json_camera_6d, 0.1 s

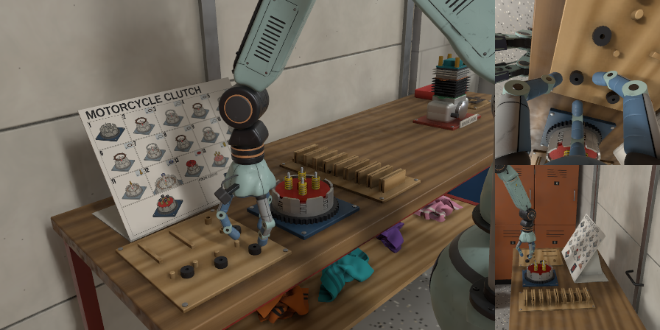R 11 127 875, 6 93 37, -49 -29 82, 50, tips 0 -33 146, 28 16 147, -29 17 146. Base. Camera 1334, -6 -93 -37
{"arm": {"position": [0.011, 0.127, 0.875], "rotation": [-0.867, 0.231, -0.441, -0.494, -0.291, 0.819], "gripper": 0.050, "thumb": [0.000, -0.033, 0.146], "index": [0.028, 0.016, 0.147], "middle": [-0.029, 0.017, 0.146]}, "base": [0.000, 0.000, 0.000]}

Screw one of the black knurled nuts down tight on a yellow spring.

{"arm": {"position": [0.011, 0.128, 0.875], "rotation": [-0.867, 0.233, -0.441, -0.495, -0.291, 0.819], "gripper": 0.044, "thumb": [0.000, -0.028, 0.146], "index": [0.023, 0.013, 0.147], "middle": [-0.025, 0.014, 0.146]}, "base": [0.000, 0.000, 0.000]}
